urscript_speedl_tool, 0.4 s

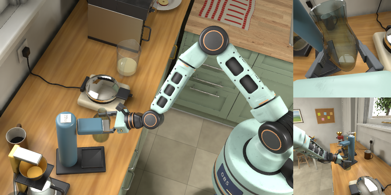R -28 1331 892, -91 41 11, 12 0 99, 71. Camera 1469, 10 78 61, 99 -13 0

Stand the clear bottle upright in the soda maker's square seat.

speedl(in_tool([0.003, -0.116, 0.019, 0.00, 0.00, 0.00]), a=5)
rq_move(47)
